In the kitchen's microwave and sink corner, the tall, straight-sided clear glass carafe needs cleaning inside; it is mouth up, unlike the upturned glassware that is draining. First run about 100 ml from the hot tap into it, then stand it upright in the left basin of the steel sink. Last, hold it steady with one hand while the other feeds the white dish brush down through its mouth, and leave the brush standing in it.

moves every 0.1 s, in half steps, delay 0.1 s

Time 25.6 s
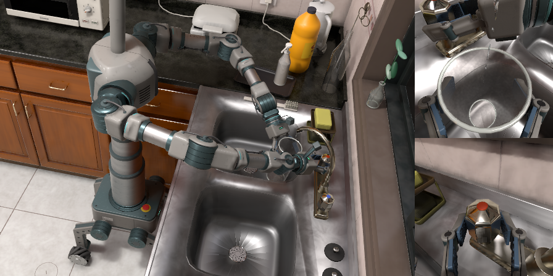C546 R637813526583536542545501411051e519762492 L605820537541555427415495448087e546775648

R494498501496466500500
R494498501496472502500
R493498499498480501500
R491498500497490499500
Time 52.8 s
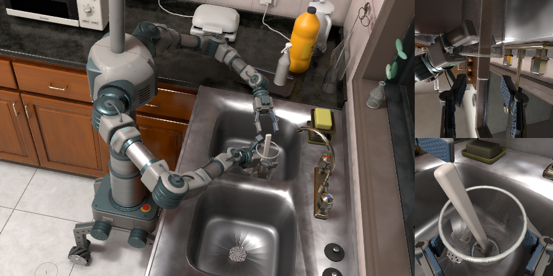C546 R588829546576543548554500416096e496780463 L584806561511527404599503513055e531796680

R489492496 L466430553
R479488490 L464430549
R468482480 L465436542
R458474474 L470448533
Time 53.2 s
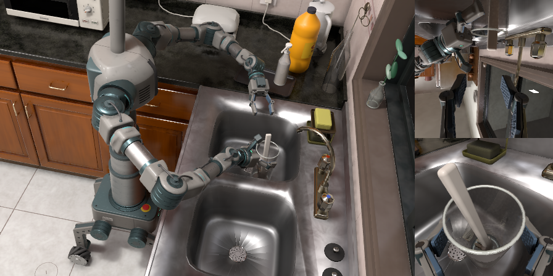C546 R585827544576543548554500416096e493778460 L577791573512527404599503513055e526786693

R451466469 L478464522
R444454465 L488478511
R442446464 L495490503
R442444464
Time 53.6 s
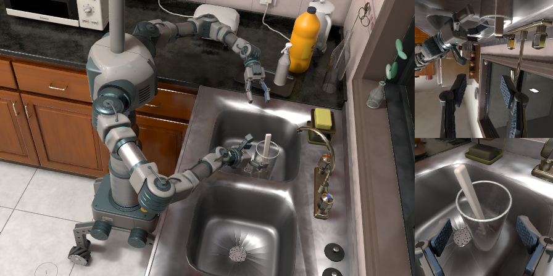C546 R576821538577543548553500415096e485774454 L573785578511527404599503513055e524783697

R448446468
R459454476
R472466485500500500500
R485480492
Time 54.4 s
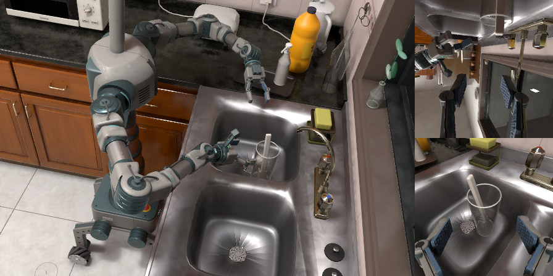C546 R563808530577542548553500415096e470764446 L573785578511527404599503512055e524784697

hold
hold
hold
hold
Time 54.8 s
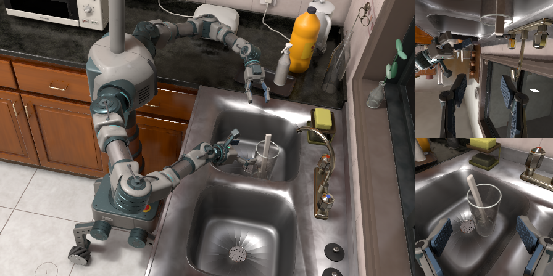C546 R563808530577542548553500415096e470764446 L573785578511527404599503512055e524784697

hold
hold
hold
hold
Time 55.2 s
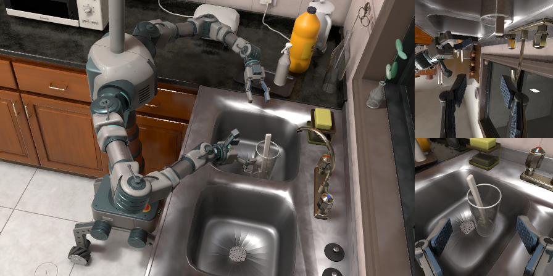C546 R563808530577542548553500415096e470764446 L573785578511527404599503512055e524784697

hold
hold
hold
hold
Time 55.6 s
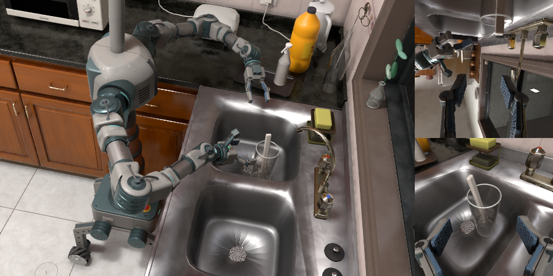C546 R563808530577542548553500415096e470764446 L573785578511527404599503512055e524784697

done
